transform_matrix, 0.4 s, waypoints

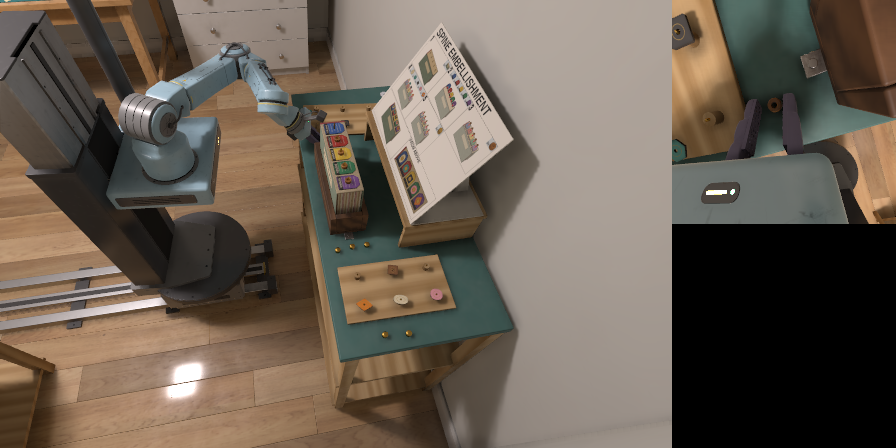R 513 41 821, 64 -6 -77, -9 -100 0, 26. Base. Camera 459 -832 1670, 8 55 -83, 99 -9 4
matrix: 0.763 -0.085 0.641 0.513 -0.062 -0.996 -0.059 0.041 0.644 0.005 -0.765 0.821; gripper: 0.026
base: 0.000 0.000 0.000

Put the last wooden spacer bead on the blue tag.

matrix: 0.765 -0.082 0.639 0.515 -0.060 -0.997 -0.057 0.045 0.641 0.006 -0.767 0.817
